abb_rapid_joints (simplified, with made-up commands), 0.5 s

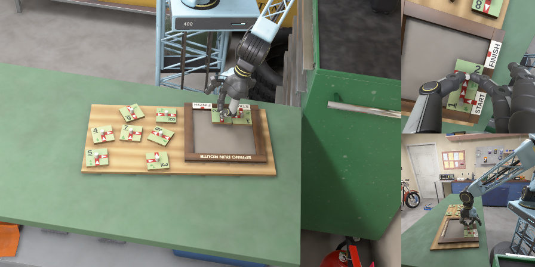R joints -61 49 -67 120 43 46 143, 601 29 61, -1 -26 -97, -99 -12 4, 8, tips 0 -18 175, 30 96 176, 0 14 178, -30 94 176. Torso joints 549. Base. Camera 1871 -282 1320, -67 13 -73, 11 99 7
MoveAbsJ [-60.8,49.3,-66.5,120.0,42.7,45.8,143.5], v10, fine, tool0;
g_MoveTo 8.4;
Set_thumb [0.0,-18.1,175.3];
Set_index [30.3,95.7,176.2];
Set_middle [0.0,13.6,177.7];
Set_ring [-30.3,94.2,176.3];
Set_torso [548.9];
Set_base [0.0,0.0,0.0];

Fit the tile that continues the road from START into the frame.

MoveAbsJ [-60.9,49.6,-65.8,120.3,43.3,45.1,143.6], v20, fine, tool0;
g_MoveTo 0.0;
Set_thumb [0.0,-13.8,173.6];
Set_index [30.3,95.6,176.3];
Set_middle [0.0,6.5,175.3];
Set_ring [-30.3,94.1,176.4];
Set_base [-0.1,0.0,0.0];
